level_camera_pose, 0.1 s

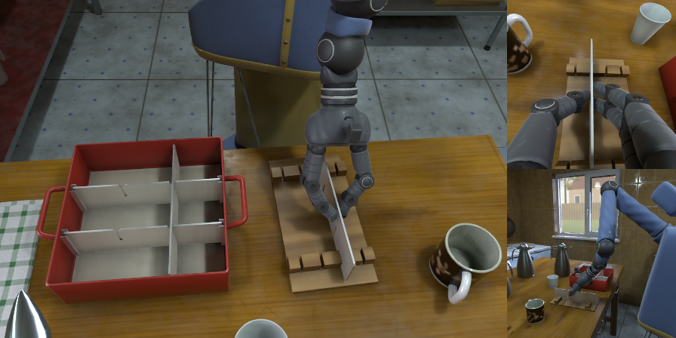R 151 647 394, 3 77 -64, -100 -3 -8, 0, tips 0 -12 177, 15 10 179, -15 11 179. Camera 714, 1 81 59, 100 -1 0
R538662348503577436400497492000t500500500i500500500m500500500

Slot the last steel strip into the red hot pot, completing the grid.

R538662348502577436400496492000t500522487i500482490m500480490
